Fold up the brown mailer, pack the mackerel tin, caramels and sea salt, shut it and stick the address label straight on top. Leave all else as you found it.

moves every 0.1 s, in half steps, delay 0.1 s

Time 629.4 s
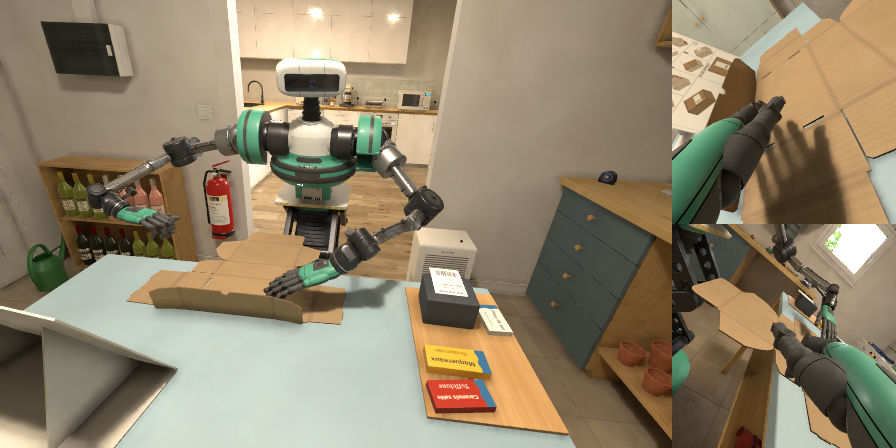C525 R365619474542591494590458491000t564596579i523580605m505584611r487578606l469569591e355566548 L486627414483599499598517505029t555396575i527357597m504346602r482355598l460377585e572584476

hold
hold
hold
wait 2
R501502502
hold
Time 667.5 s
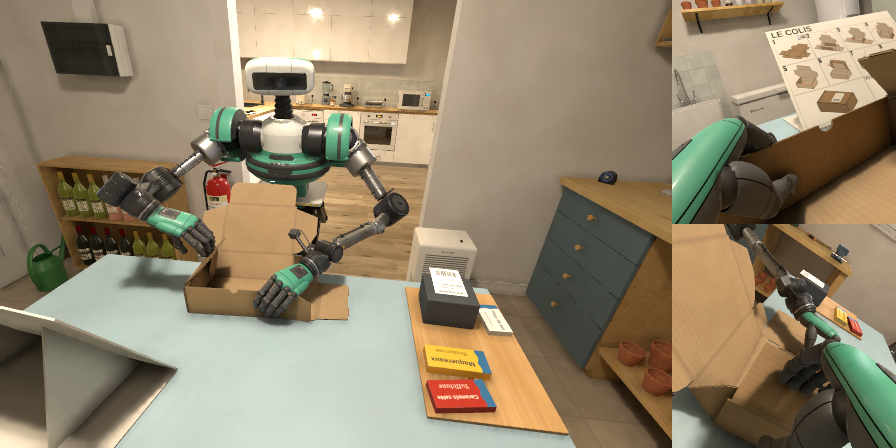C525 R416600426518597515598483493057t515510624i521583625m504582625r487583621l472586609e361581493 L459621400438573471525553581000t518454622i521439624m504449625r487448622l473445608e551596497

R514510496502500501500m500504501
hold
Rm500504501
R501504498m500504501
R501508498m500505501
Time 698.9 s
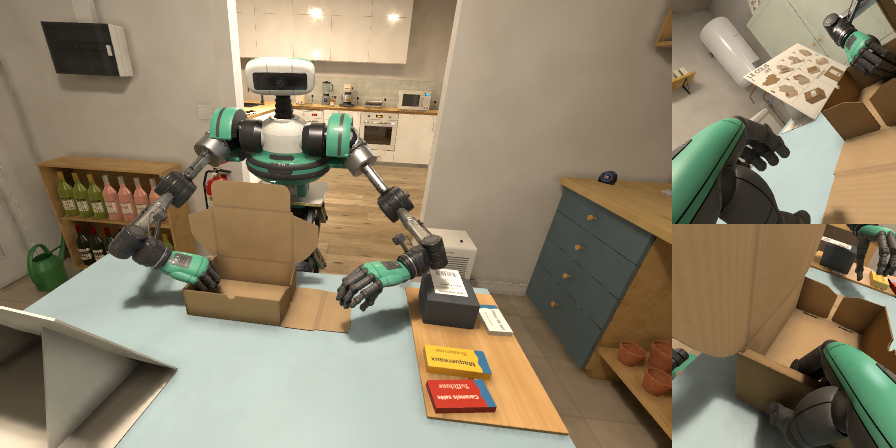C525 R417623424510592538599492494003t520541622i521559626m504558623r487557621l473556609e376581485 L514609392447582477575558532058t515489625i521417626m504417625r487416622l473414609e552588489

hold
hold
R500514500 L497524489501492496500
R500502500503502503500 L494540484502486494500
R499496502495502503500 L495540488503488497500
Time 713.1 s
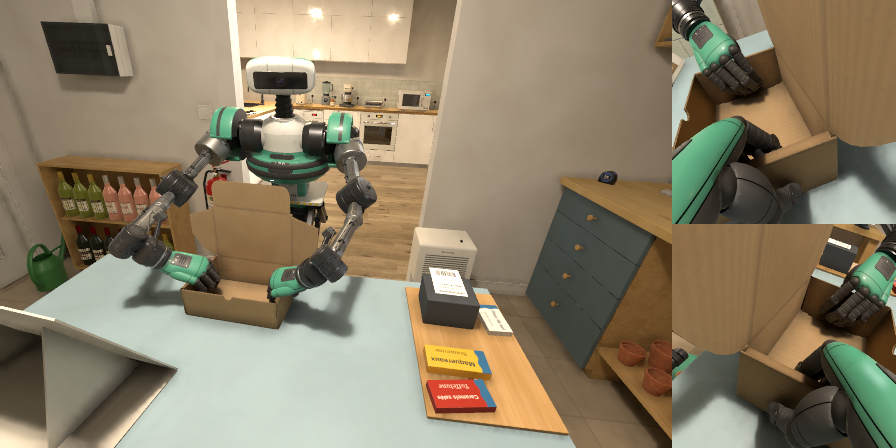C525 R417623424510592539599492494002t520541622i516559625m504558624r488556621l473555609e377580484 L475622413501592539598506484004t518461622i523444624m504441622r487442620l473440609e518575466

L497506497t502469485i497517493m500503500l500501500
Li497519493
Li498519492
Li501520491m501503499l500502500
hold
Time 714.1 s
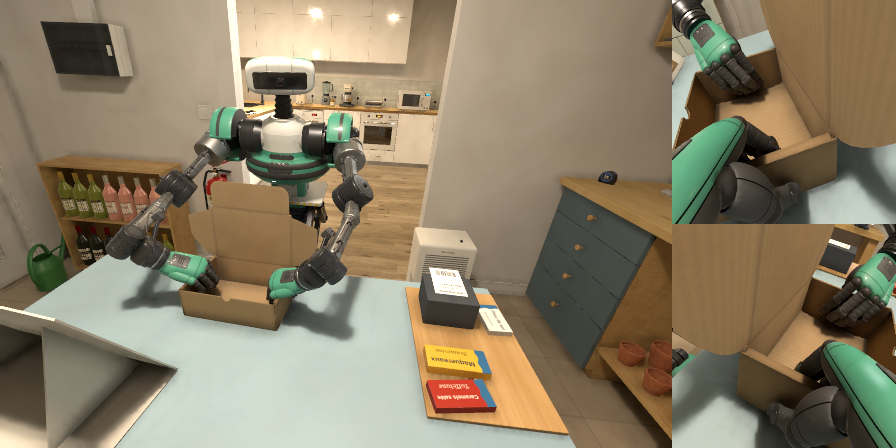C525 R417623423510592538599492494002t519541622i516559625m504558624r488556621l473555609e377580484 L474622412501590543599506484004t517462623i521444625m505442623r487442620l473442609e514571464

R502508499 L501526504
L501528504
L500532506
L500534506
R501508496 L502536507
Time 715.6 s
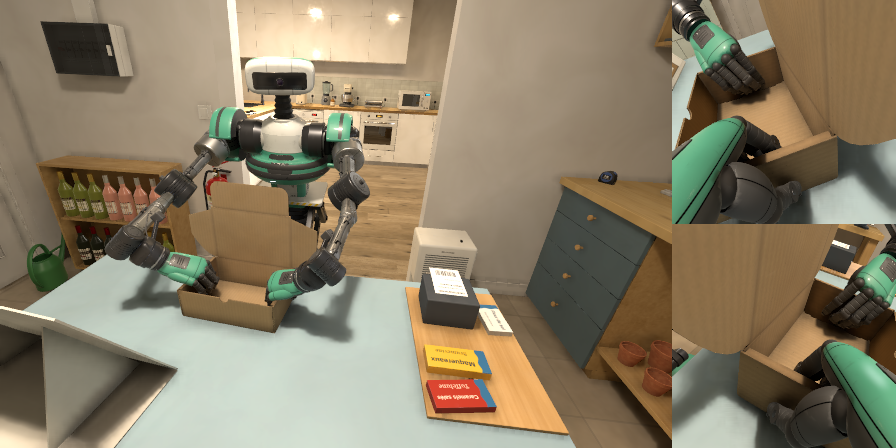C525 R417623423510592539599492494004t520540622i516560626m504559624r487556621l473555609e377579484 L474622410501592540598507482006t519462623i523442625m505441623r487441621l472441610e511569463

Rt500499500i499501500m500502500r500502500l500502500 L500500500t500501500i501498500m500498500r500498500l500498500
R498494499498500499500t500499500i499502500m500502500r500503500l500503500 L499494498502498499500t500501499i500498500m500497500r500497500l500497500
R497470495496500501500t500497500i499504500m500504500r500504500l500505500 L498472493498498499500t500502499i500496500m500496500r500496500l500496500
R497446491493500502500t498486501i501509499m500510501r500510500l500510501 L498448491493500502500t498512500i499490500m500489501r500490501l500489500
R497434489491500502500t497480502i502513500m500510501r500516501l499514501 L500436492493500502500t497517501i499485500m500484502r500485501l500487500
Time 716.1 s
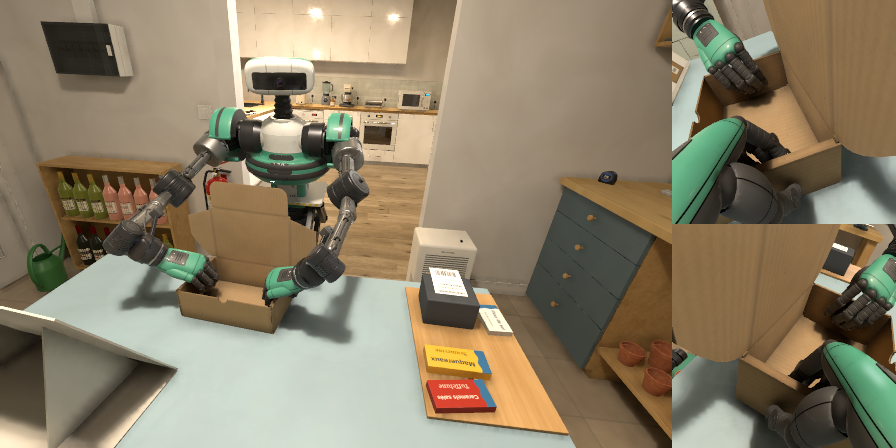C525 R416617421509593536600493494016t519534623i516565625m504565624r487562621l473562609e375578484 L473616408501593538598506483017t518468623i523436625m505435623r487435621l473434610e513568463

R499434489489500501500t497482502i502513500m500514501r500514501l500517500 L498434491493500502500t497520501i498483500m500482502r500486501l500485500
R497436489489500501500i503508500m500508501r500510500 L497434489491500502500t498519501i499482500m499481501r500483500l500482499
R493440489491504502500t498496500i503503500r500505500l500508499 L504438487491498502500t499518501i499483500m499482501r500484500l500483498
R470458497490516499500i503501500 L536454477487492502500t500512500m500489500
R445480509487528496500t499499500l500502500 L574472468483484501500m500497500
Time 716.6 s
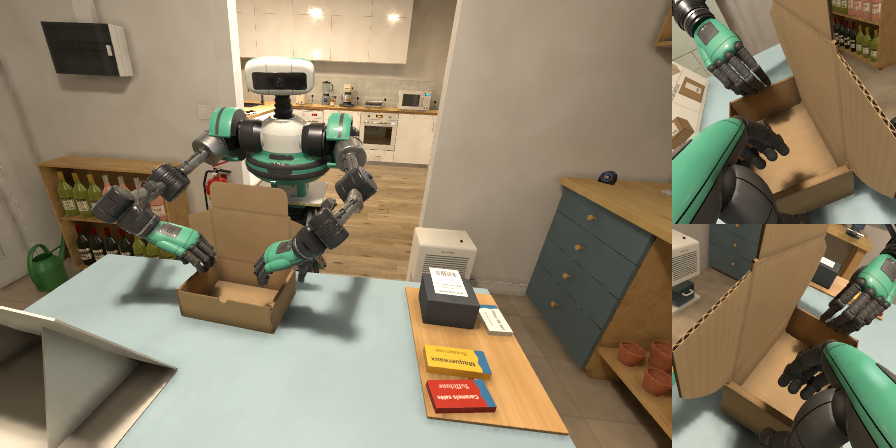C525 R413601419510596526599493490046t515517624i520577625m504578626r487578622l472580609e370575485 L476600404498596529599506484073t515496625i521409626m504406626r487410622l473408608e519565462

R431492515485534494500 L594482465483480501500m500502500
R431494515485534494500e427524570 L593482467484476499500m500502500l500499500e564494515
R432494518485536494500 L589488474488472499500e567500520
R432494519486536492500 L585492481492468500500
R433496528488534492500 L579496488496466501500
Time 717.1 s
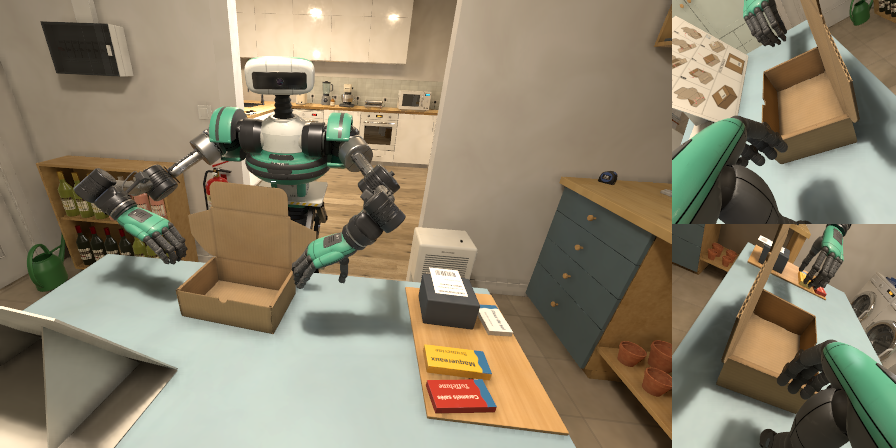C525 R395599422522597507590483460047t515516624i521578625m504578626r487578622l472581609e351582504 L500596396493599516600505508075t515498624i521408626m504408626r487408622l473406608e537566467

R434496535487534494500 L569496493498466501500
R433498549485536495500 L563500498500466500500
R436500560485536495500 L558500500500466500500
R446500561488530497500e448464620 L550500500502470501500
R456502556492524498500e458452607 L544500500502476501500
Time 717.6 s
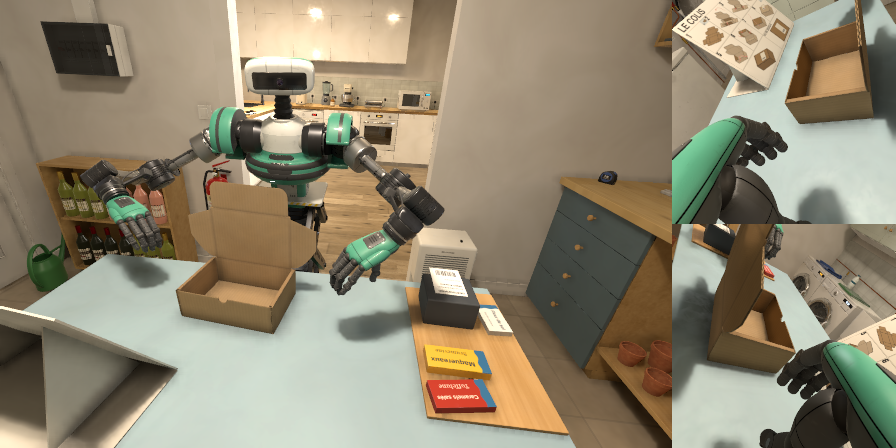C525 R379598435525596486572472436047t515516624i521578625m504578626r487578622l472581609e336580534 L517596395488599513592506538075t515498624i521408626m504408626r487408622l473407608e549569475

R463502554493522496500e482476597 L540502499500478500500
R462504558491522495500e514528594 L542504500500476500500
R454506564490526497500e539558595 L546500501502474501500
R447506572490530497500e554564599 L549500502502470501500
R441506579490534497500 L554498501500468500500
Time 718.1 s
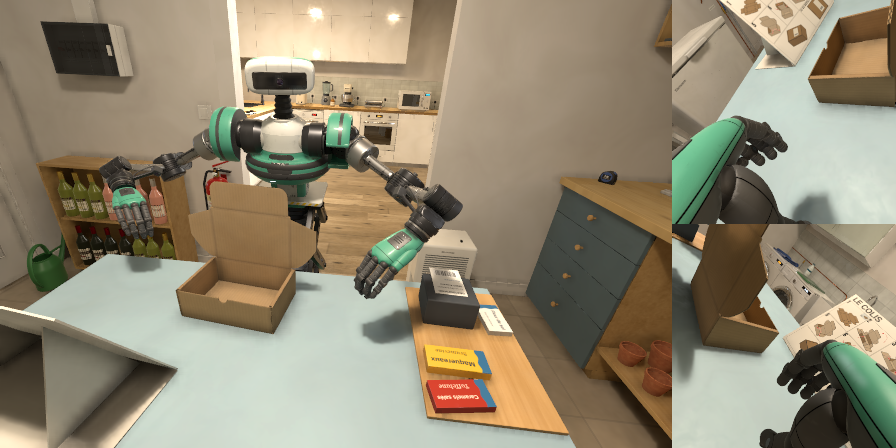C525 R367598450523593471554463425047t515516624i521578625m504578626r487578622l472581609e340586561 L528596394485598511580506559075t515498624i521408626m504408626r487408622l473407608e557570482

R438508584488536497500 L548500501500474500500
R437506586488536497500 L525500499500486500500
R438508584488536497500
R438510584488534497500
R451508569491528495500
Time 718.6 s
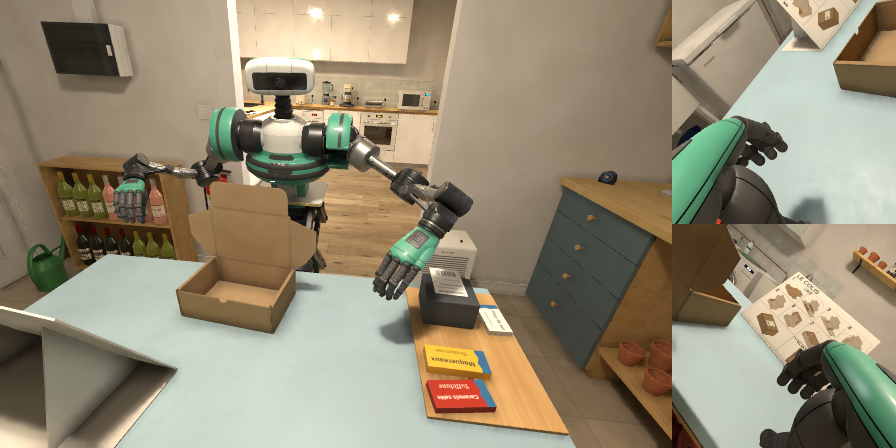C525 R350599472513587453526451417047t515516624i521578625m504578626r487578622l472581609e366597586 L535596394484598509572506569075t515498624i521408626m504408626r487408622l473407608e561570485

R475506536497516497500
hold
hold
hold
hold
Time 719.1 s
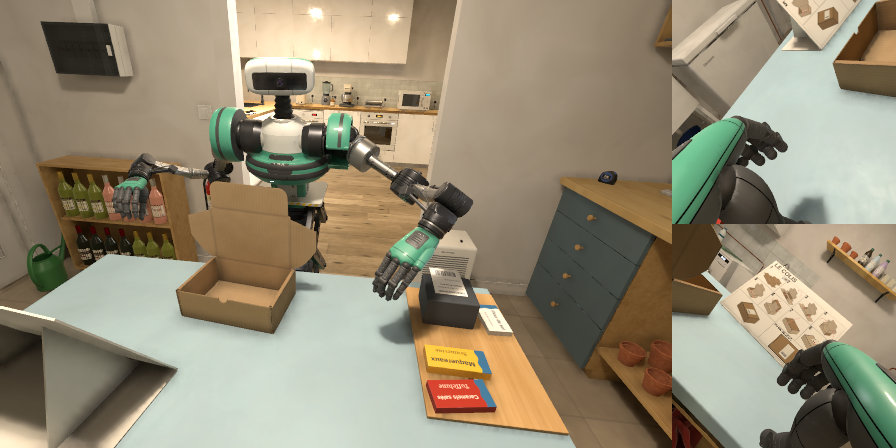C525 R347600476511586451520449416047t515516624i521578625m504578626r487578622l472581609e371598589 L534596394484598509572506569075t515498624i521408626m504408626r487408622l473407608e561570485

hold
L501498504
R501502498 L503498505
hold
hold
L499500502
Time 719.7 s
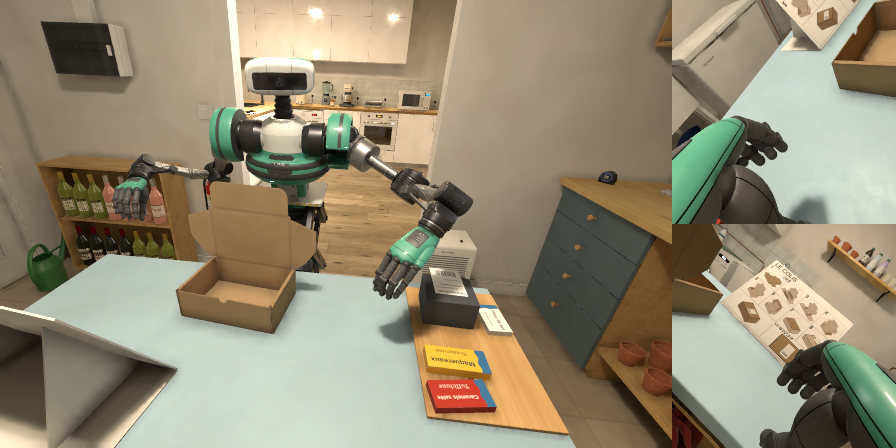C525 R347600476511586451520449416047t515516624i521578625m504578626r487578622l472581609e371599588 L535596395484598509572506569075t515498624i521408626m504408626r487408622l473407608e561571486

B504505501
B511515501
R505498497 B520527501
B528537501
B534543501
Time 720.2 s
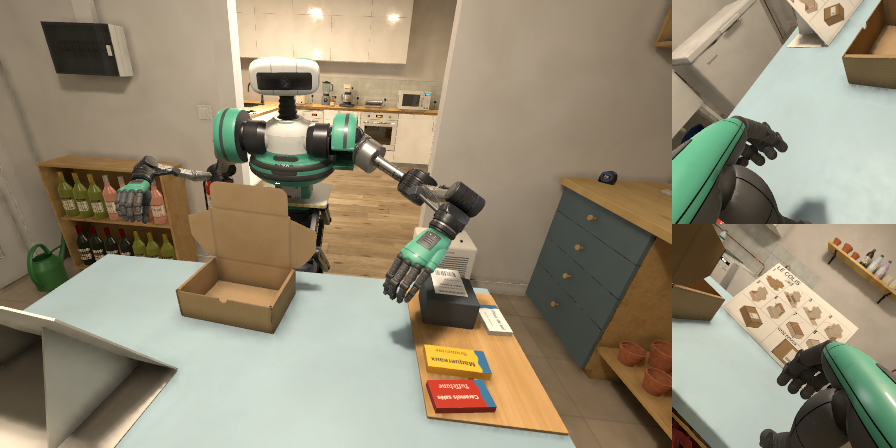C525 R356600467512586450520449416047t515516624i521578625m504578626r487578622l472581609e381599579 L544595387484598508572506569075t515498624i521408626m504408626r487408622l473407608e571571477

B535545502
B533543502
B529538501
B522529501
L497496503500500500500 B514518501
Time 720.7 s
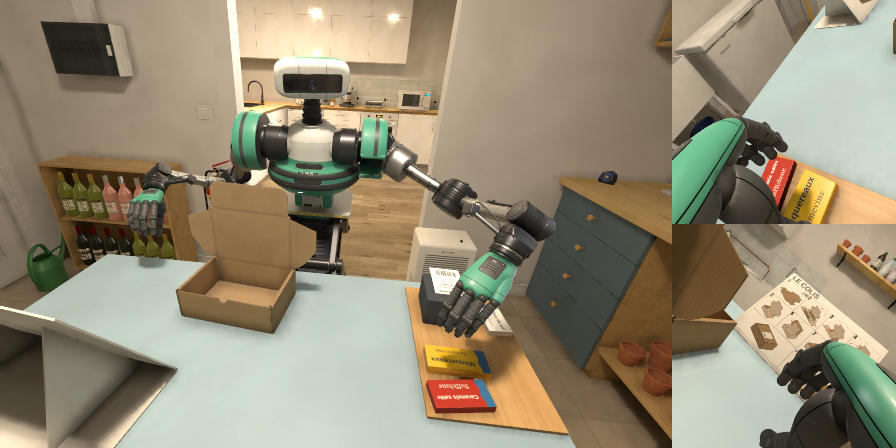C525 R377600447511586451520450416047t515516624i521578625m504578626r487578622l472581609e400599560 L565597368483598509572506569075t515498624i521408626m504408626r487408622l473407608e591571459

hold
hold
hold
hold
hold
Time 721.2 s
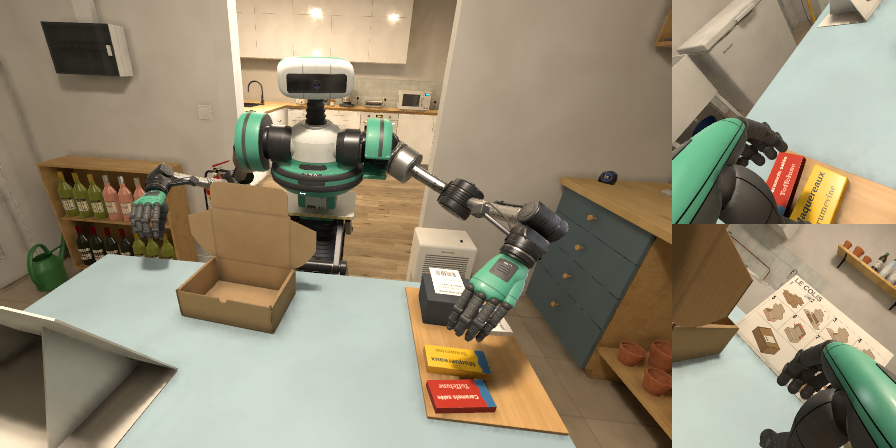C525 R378600446512586451520449416047t515516624i521578625m504578626r487578622l472581609e401598559 L566596367484598509572506569075t515498624i521408626m504408626r487408622l473407608e592571458

hold
hold
hold
L499498502500476500500t500501500i500499500m500499500r500498500l500499499
L502502501502450501500
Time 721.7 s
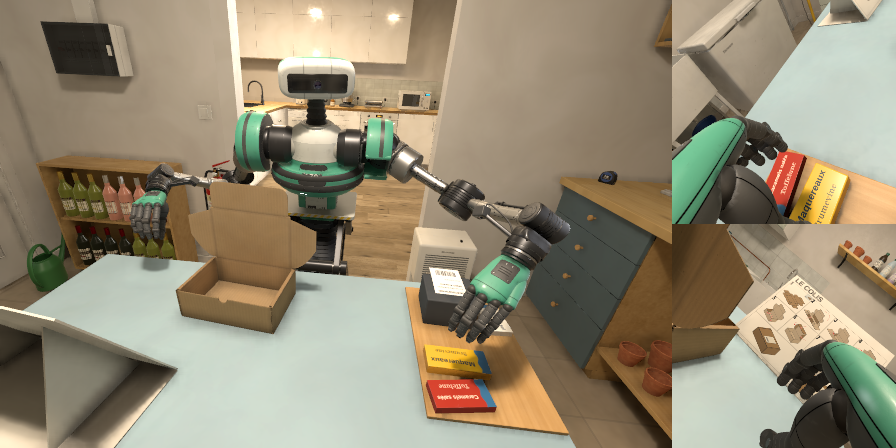C525 R378600446512586451520449416047t515516624i521578625m504578626r487578622l472581609e401599559 L566596367483598508567506574076t515498624i521408626m504408626r487408622l473407608e594571459

L502504501502440501500t500501500i500499500
L500506500502442501500l499497499
L498520499502442501500
L498542499502446501500
L500576500500464500500
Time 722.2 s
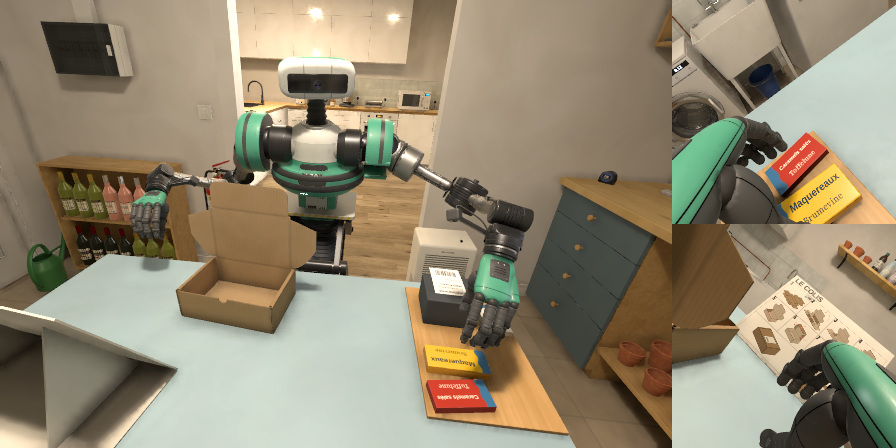C525 R378600446512586451520449416047t515516624i521578625m504578626r487578622l472581609e401599559 L566601366481598500519504598077t515499624i521407626m504407626r487407622l472405607e601572470

L499596502500484500500
L499568502
hold
L500500500
hold
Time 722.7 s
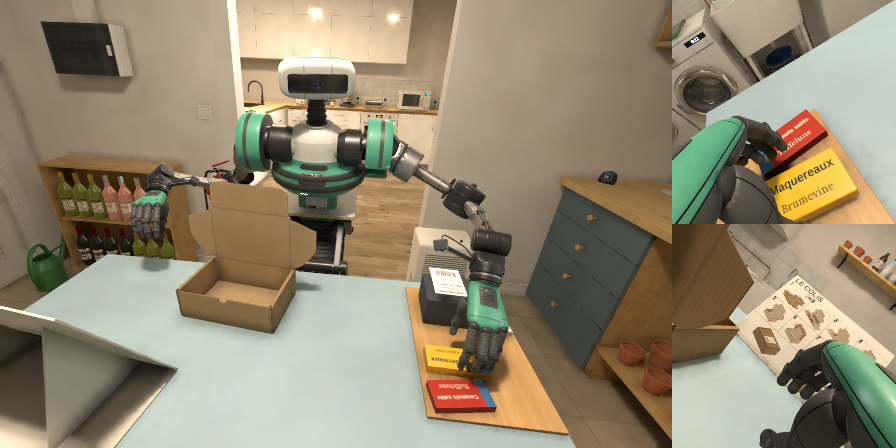C525 R378600446512586451520449416047t515516624i521578625m504578626r487578622l472581609e401599559 L567615366481598499512504599077t515499624i521407626m504407626r487407622l472405607e600575472

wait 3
L501498498
hold
hold
L500500500
hold
L501508498
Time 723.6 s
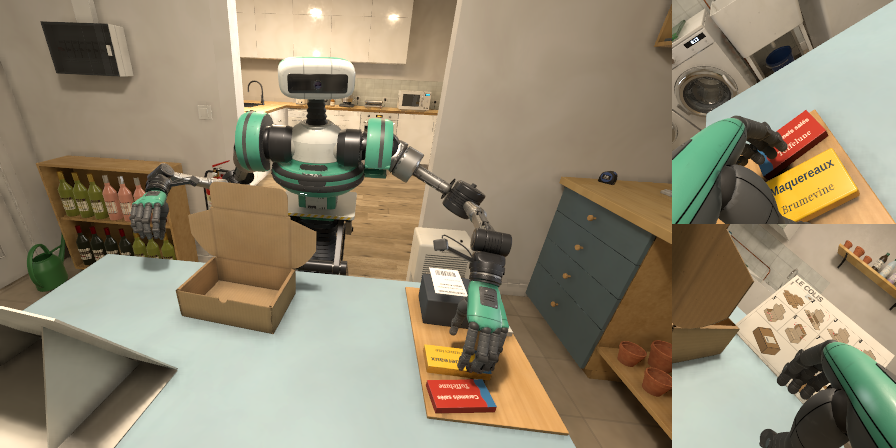C525 R378600446512586451520449416047t515516624i521578625m504578626r487578622l472581609e401599559 L567615366481598499512503599077t515499624i521407626m504407626r487407622l472405607e600575472

L504520499
L506528500500502500500
L504530499
L500532500
L500532500
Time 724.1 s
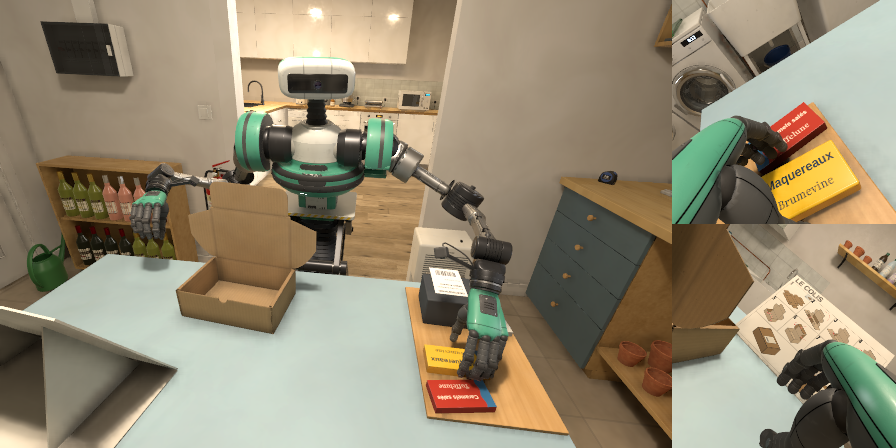C525 R378600446512586451520449416047t515516624i521578625m504578626r487578622l472581609e401598559 L567620365481598499513504599077t515499624i521407626m504408625r487407622l472405607e599577472

L499534504m500498501
hold
L501532502m499497502
hold
hold
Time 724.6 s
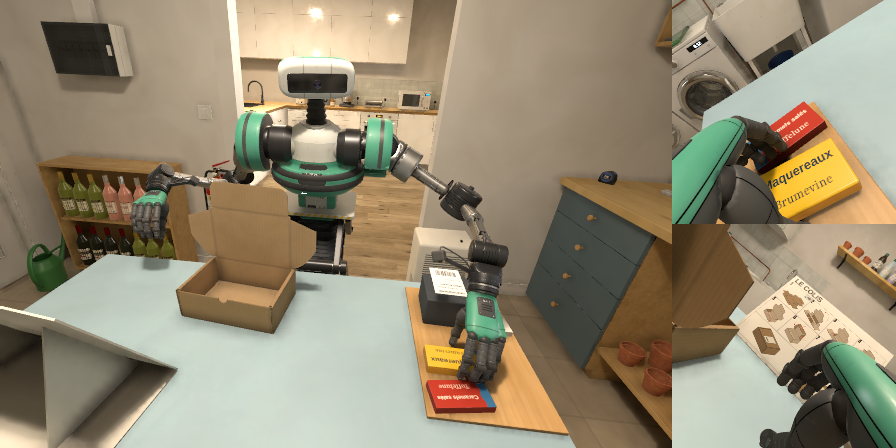C525 R378600446512586451520449416047t515516624i521578625m504578626r487578622l472581609e401598559 L567621365481598494513508599077t515499624i521407626m505408624r488407621l472405607e600578473

L499510502m498496502r500499500
L499490502m498496503
L499484496m499496502
L498486491504498501500
L497502495m501501499
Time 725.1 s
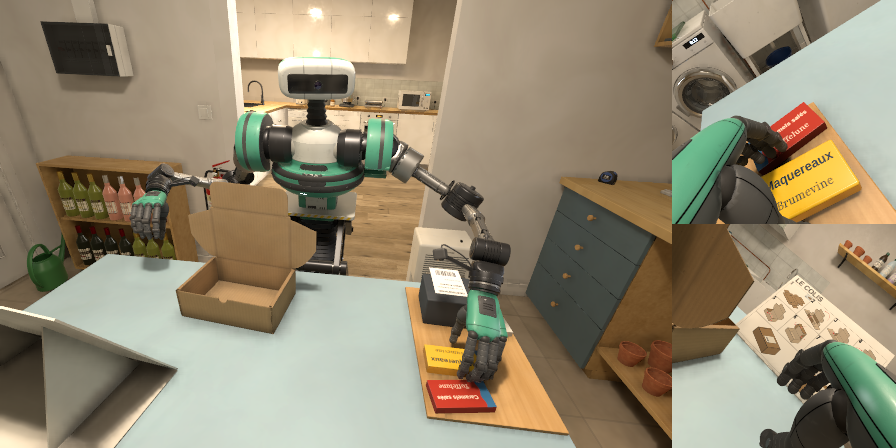C525 R378600446512586451520450416047t515516624i521578625m504578626r487578622l472581609e401599559 L567619365481598498513504599079t515499624i521407626m503404626r487406621l472405607e599577472

L501520498m501503499
L500530500e498502499
L501534502
L501534504504500499500
hold
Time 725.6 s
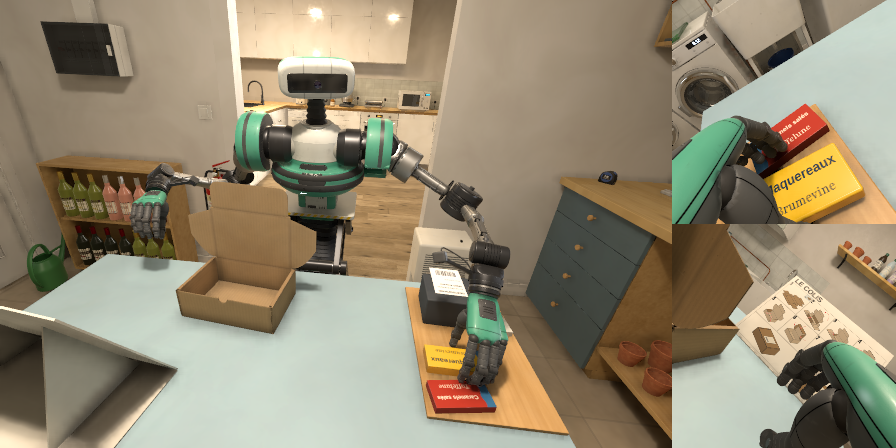C525 R378600446512586451520449416047t515516624i521578625m504578626r487578622l472581609e401598559 L567621364481598495512507599078t515499624i521407626m505406624r488406621l472405607e599578472

Lr500501500
Lm498501502
L501526504m498501503r499501501
L501508504
L501490502
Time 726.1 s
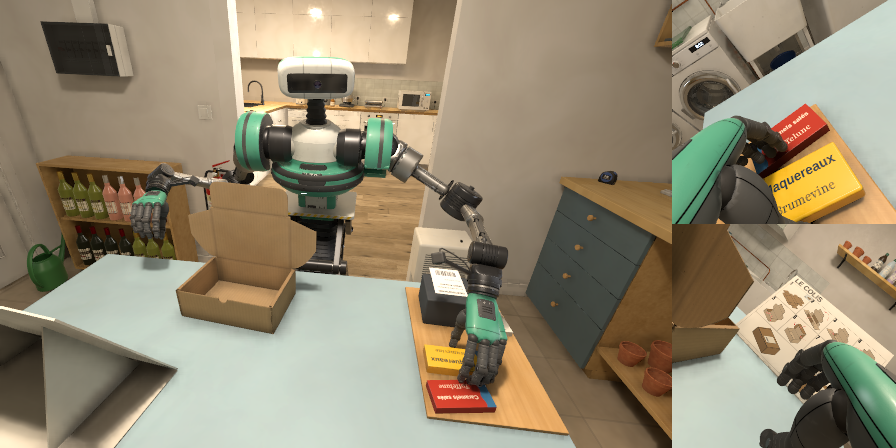C525 R378600446512586451520449416047t515516624i521578625m504578626r487578622l472581609e401599559 L567621364481598495512507599078t515499624i521407626m504405625r487406622l472405607e599577472

L499486496m498502502
L498486491
L497500495m501500499
L500520500
L500532500
